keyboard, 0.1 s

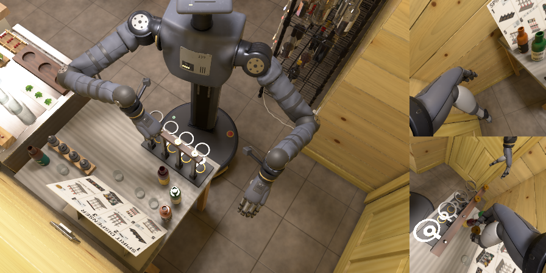R -153 1154 542, -16 99 6, 85 16 -51, 10, tips 15 28 124, 15 62 126, 6 45 63, -10 43 56, -22 42 51. L 218 1221 314, 0 100 0, 53 0 85, 96, tips 15 12 123, 21 -106 124, 4 -106 125, -13 -107 122, -28 -104 102. Base. Camera 1463, 4 91 42, 100 -4 0

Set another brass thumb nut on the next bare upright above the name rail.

R> d12 w6 q2 l1 x10
